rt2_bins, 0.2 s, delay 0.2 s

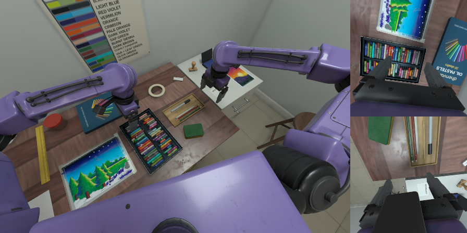R 450 -299 142, 0 0 -100, 93 37 0, 94. L 411 97 157, -8 23 -97, 93 37 1, 88. Base. Head -17 61. Camera 113 -19 637, 47 -14 -87, -29 -96 0

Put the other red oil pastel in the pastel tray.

0 128 128 128 128 128 128 0 128 127 129 128 128 128 1 128 128 128 128 128
